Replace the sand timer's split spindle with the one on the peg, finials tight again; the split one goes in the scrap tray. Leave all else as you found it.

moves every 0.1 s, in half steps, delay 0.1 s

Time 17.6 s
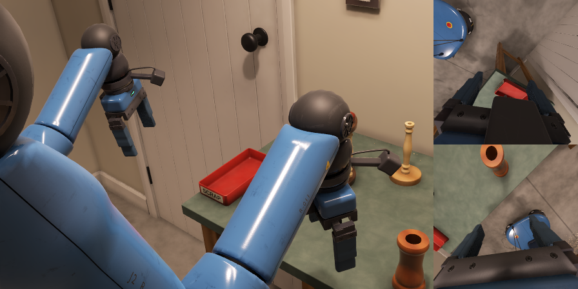C531 R526638401508599511520510403094e476605334 L441638494513599507530490595094e404607421

hold
B502502500
B506508500
B512517500
B518525500
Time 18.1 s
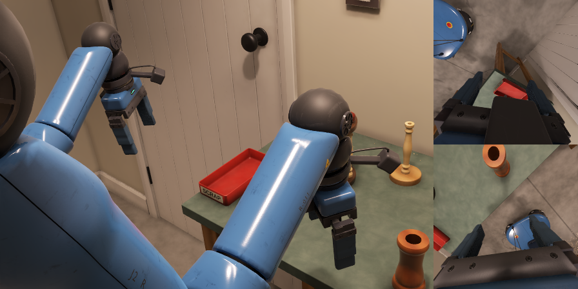C531 R526637403508599512520510403094e476605336 L441637495513599507530489595094e404607422

B524531500
B528536500
B531541500
B532544500
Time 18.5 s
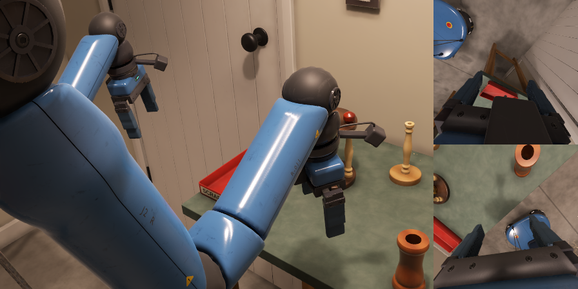C531 R526638422508599512520510403094e476605352 L441638515513599507530490595094e404607439

B533544500
B533544500
B532542500
B529539500
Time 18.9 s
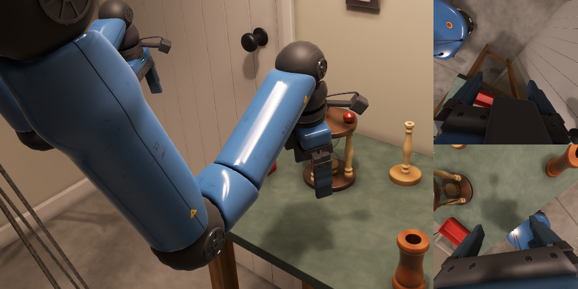C531 R526638447508599511520510403094e476605377 L441638540513599507530490595094e404607464

B526535501
B522530501
B517522500
B511515500
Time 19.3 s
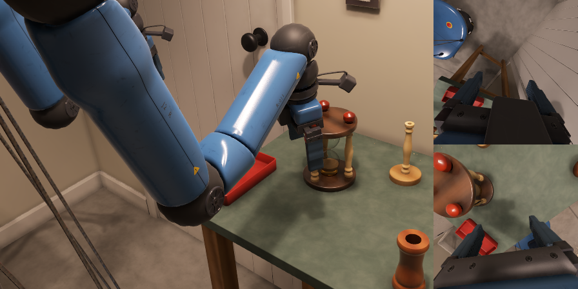C531 R526638467508599511521509403094e476605397 L441638559513599506530490595094e404607484

B505507500
hold
hold
hold
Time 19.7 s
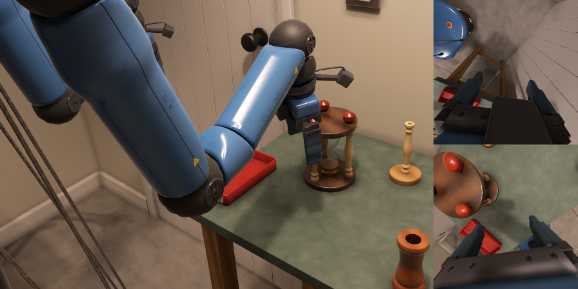C531 R526638470508599511521509403094e476605402 L441638562513599506530490595094e404607489

hold
hold
R500498507500504500460 L507502500502504496460
R502496506500512500460 L517500490504508492460
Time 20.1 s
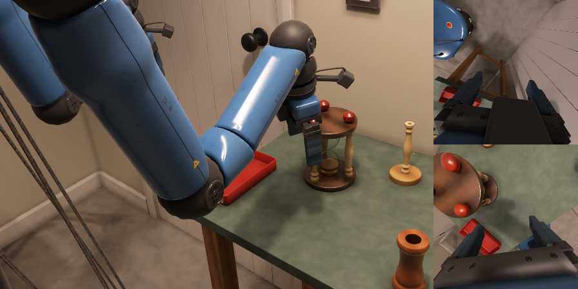C531 R526638469508599511520510403094e476605402 L441638562513599507530489595094e404607488

R502492506500520503460 L530500480506512485460
R504488509500528503500 L544500472510518480500
R505488514500534503500 L552500469512522476460
R505488516500536503460 L553500471513522473474
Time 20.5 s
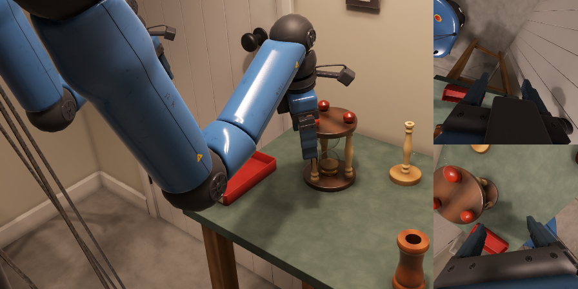C531 R527636472508599510502510400077e477604405 L449638557526596511539479590064e402608484

R505488516500536503468 L553502471513522473500
R505488516498534504500 L555502470513524473500
R505486516498534504500 L553500468513524473500
R506486515500536503500 L552500466513522473500
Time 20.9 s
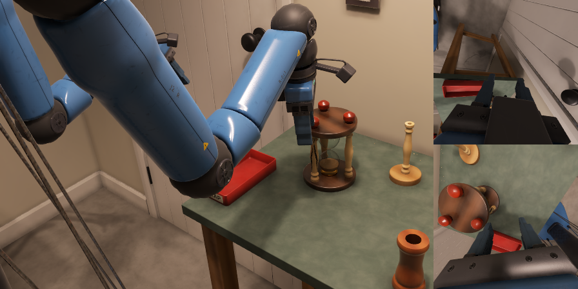C531 R528633475508600506475508404054e480602409 L461639550547587513548462579045e399610475

R506488515500536503500 L552500466513522473500
R505488516501536504500 L553500468513522473500
R505488516501534504500 L552498466513522473500
R505488516500534503500 L552498466513524473500
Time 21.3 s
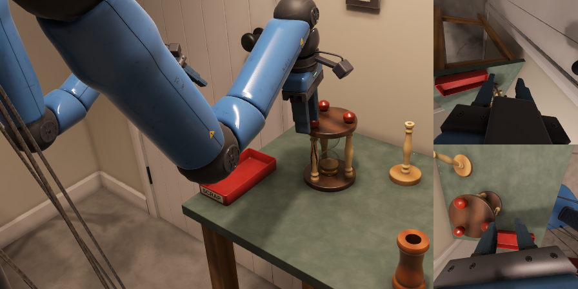C531 R530630479506600504449507414038e483599414 L473638543566575511551445566045e396610469

R505490516500536503500 L551500467511524474500
R506494518500536503500 L549498466511522474500
R506496518500536503500 L551498465513522473500
R506496518500534503500 L551498465513524473500
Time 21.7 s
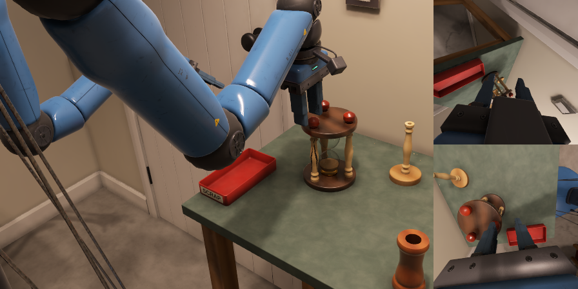C531 R531629483505600502427505432038e485597418 L485638535580559505549429551045e394610466

R503500518500534503500 L550498463514524475500
R504502519500536503500 L548498464514522475500
R504504519500536503500 L548498464513522473500
R504504519501534504500 L548496464513522473500
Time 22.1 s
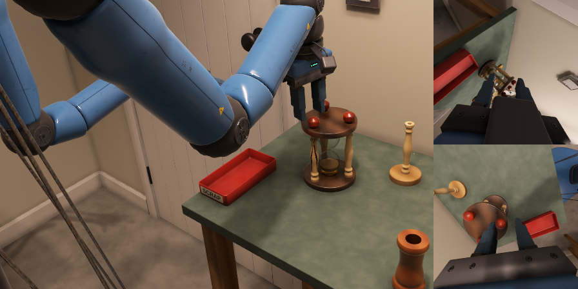C531 R532629487503600501411503455038e487594422 L496638527590542495541416534045e395610466

R506504518501534504500 L548496464511524474500
R508504517500532503500 L547498463511524474500
R505502514498522501500 L548498464513522473500
R500502507498512501500 L547498463514522475500
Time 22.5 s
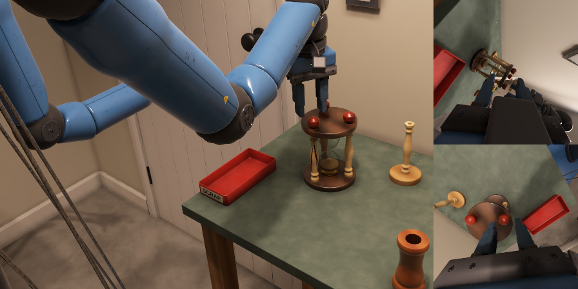C531 R533630491501600500402501478038e490590426 L507638519595524481528406520045e398610471

R500500503500506500500 L544498462514524475500
L543500463514524475500
L542506469512522476500
L537514473511520477500
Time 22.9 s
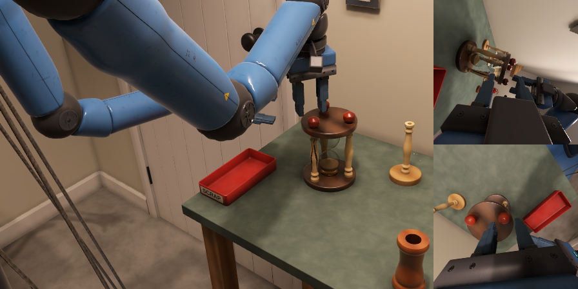C531 R533630492501600499402500482038e490589427 L517638511594508466511401507045e406609477

L526514481508516484500
L514510489506510491500
L506504495504504495500
hold
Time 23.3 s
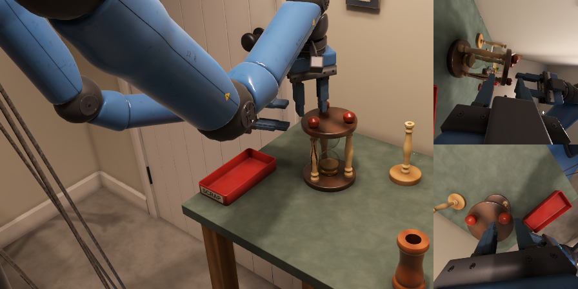C531 R533630492500600499402500482038e490589427 L523641508590500457500400501045e416605485

hold
hold
hold
hold
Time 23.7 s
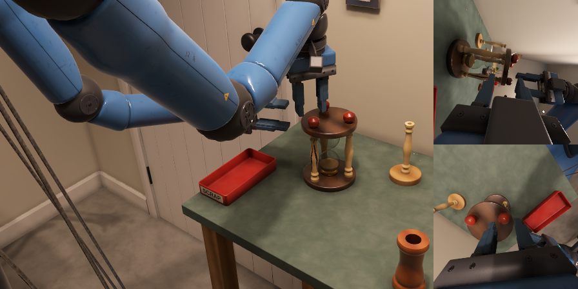C531 R533630492501600499402500482038e490589427 L523640508590500457500400500045e416605485

hold
hold
L499500498
hold
hold
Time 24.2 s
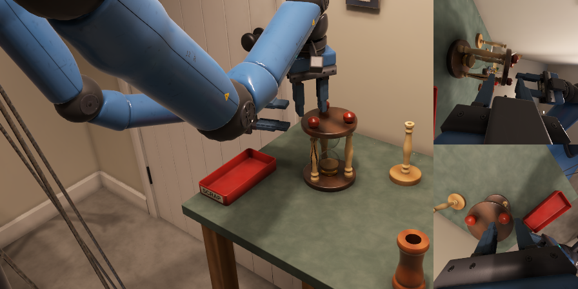C531 R533630492500600499402500482038e490589427 L523641508590500457500400500045e416605485

hold
R504498495501502502500 L506498495500500500489
R504498492 L516498488500502500500
R503498490 L525498479
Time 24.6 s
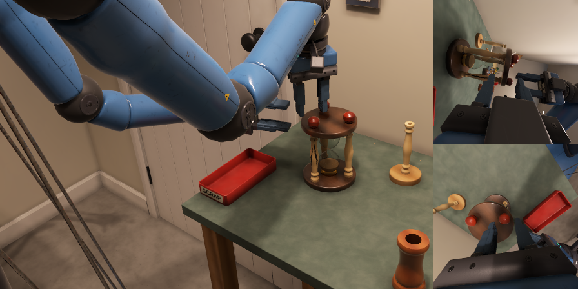C531 R534630491500600500402500483038e490590427 L524640507590500457500400500045e416605485

R503498490 L529500476
R502500493500502500500 L530500480
L530498483
L525500487
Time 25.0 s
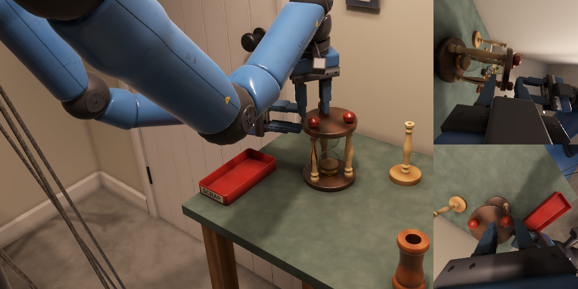C531 R534630489500600500401500483038e490590426 L530640502590500456500400500035e420604485

R500498500 L518500491
L509498496
hold
hold
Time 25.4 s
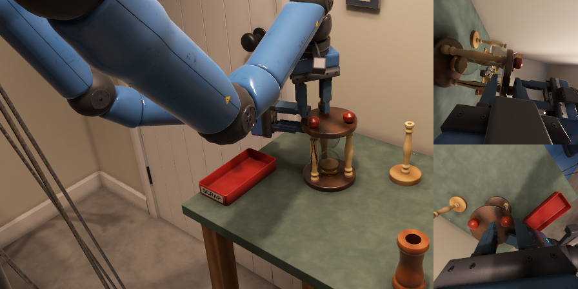C531 R534630490500600500401500483038e490590426 L534640501590500456500400500034e423603486

L499500498500500500466
hold
hold
hold
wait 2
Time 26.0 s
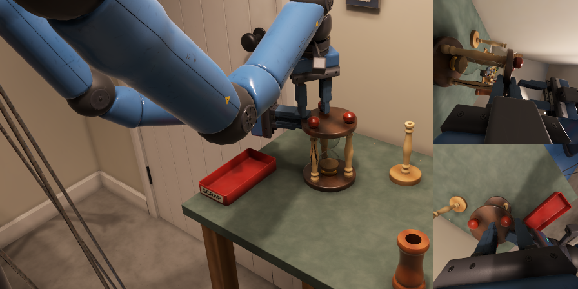C531 R534630490500600500401500483038e490590426 L534640500590500456500400500014e423603486

R500500500
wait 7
R500508500
R500516500
R500524500
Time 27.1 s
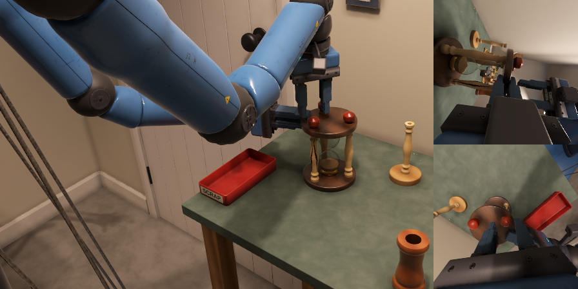C531 R534631490500600500401500483038e490590425 L534640500590500456500400500013e423603486

R498530501
R497526500
R499520498
R500510500
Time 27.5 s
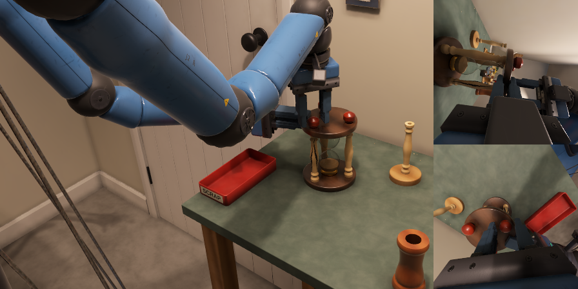C531 R534636490500600500401500483038e490591425 L534640500590500456500400500013e423603486

hold
hold
R500500500500500500462
hold
hold
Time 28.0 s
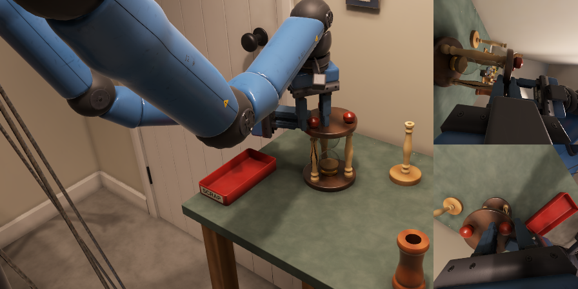C531 R534638490500600500401500483038e490591425 L534640500590500456500400500013e423603486

hold
hold
hold
R500498500500478500500
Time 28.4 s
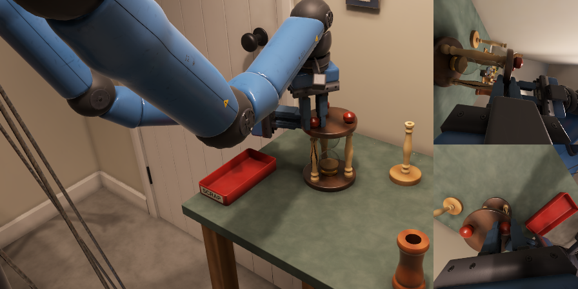C531 R534638490500600500401500483022e490591425 L534640500590500456500400500013e423603486

R500498500502440499500
R500498500502414499500
R500498500500408500500
R500498500500408500500 L499500498500502500500
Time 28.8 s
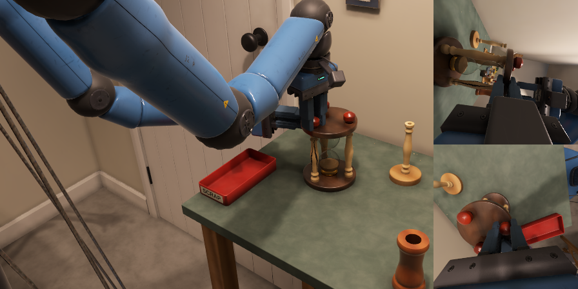C531 R534638490500600500420500440022e489591424 L534640500590500456500400500013e423603486

R500498500500406500500
R500498500500408500500
R500498500500408500500
R500498500500408500500
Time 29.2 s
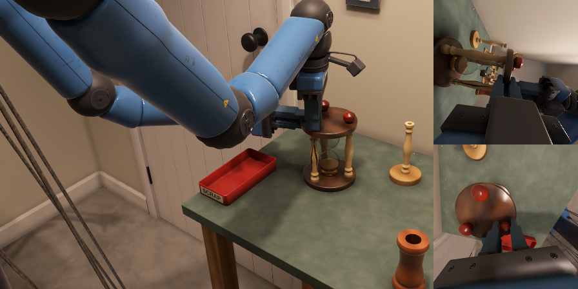C531 R534638490500600500479500402022e490591424 L534640500590500456500400500013e423603486

R500498500500406500500
R500498500502406499500
R500498500502408499500
R500498500500430500510
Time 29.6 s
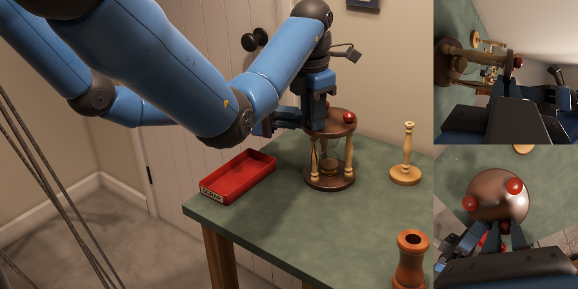C531 R534638490500600500549500413022e489591424 L534640500590500456500400500013e423603486

R500498500500466500508
hold
hold
R499500498500526500500
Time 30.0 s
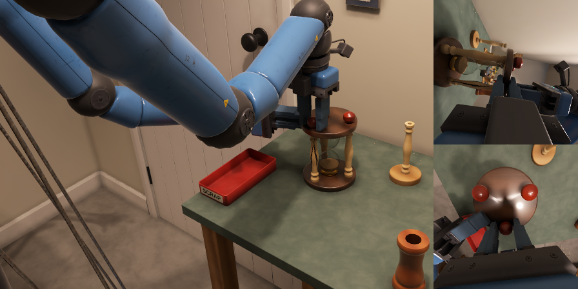C531 R534638490500600500568500427030e490591425 L534640500590500456500400500013e423603486

R499500498500570500500
R499500498500598500500
R500500500500606500500
R500500500500608500500
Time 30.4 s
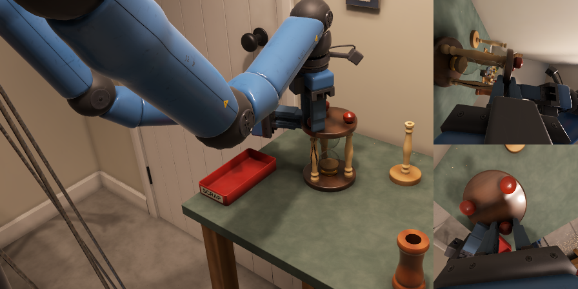C531 R534638490500600500519500402030e489591424 L534640500590500456500400500013e423603486

R500498500500610500500
R500498500500608500500
R500500500500606500500
R499500498500608500500
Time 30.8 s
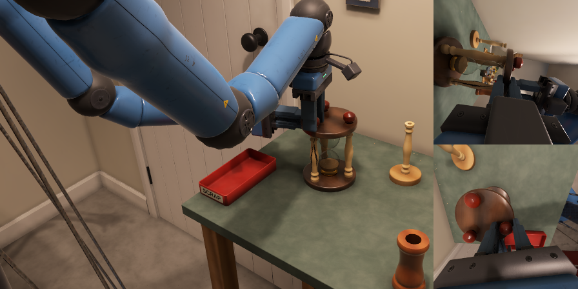C531 R534638490500600500440500420030e489591424 L534640500590500456500400500013e423603486

R499500498500608500500
R500498500500608500500
R500498500501608502500
R500500500501608502500
